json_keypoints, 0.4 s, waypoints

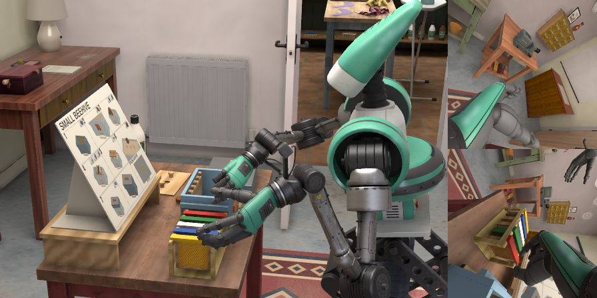R 470 83 144, 73 6 -68, -8 100 0, 14, tips 15 26 124, 15 66 125, 6 44 73, -10 40 65, -21 39 59. L 356 537 334, 98 -5 -17, 2 -92 39, 96, tips 15 12 123, 21 -106 124, 4 -106 125, -13 -107 122, -28 -104 102. Base. Camera -2 1733 952, 25 -90 -36, -96 -26 0
{"right": {"points": [382.6, 75.6, 226.5, 471.2, 66.2, 144.3, 468.5, 99.7, 144.4], "thumb": [15.3, 26.3, 124.0], "index": [15.1, 66.0, 124.9], "middle": [6.2, 43.7, 73.2], "ring": [-10.0, 40.1, 65.3], "little": [-21.3, 39.1, 59.1]}, "left": {"points": [237.8, 543.7, 354.7, 357.0, 484.1, 357.1, 354.8, 590.7, 311.5], "thumb": [15.0, 12.0, 123.1], "index": [21.1, -105.7, 124.2], "middle": [4.0, -106.2, 125.3], "ring": [-12.6, -106.9, 121.5], "little": [-28.1, -104.4, 102.2]}, "base": [0.0, 0.0, 0.000]}

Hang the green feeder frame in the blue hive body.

{"right": {"points": [419.7, 143.3, 234.6, 491.5, 134.3, 137.6, 489.0, 165.1, 137.8], "thumb": [15.3, 28.5, 123.9], "index": [15.3, 65.0, 124.7], "middle": [6.3, 43.8, 72.2], "ring": [-9.9, 40.5, 64.3], "little": [-21.2, 39.1, 58.2]}, "left": {"points": [237.8, 543.9, 354.6, 356.9, 484.1, 357.1, 354.9, 590.8, 311.5]}}
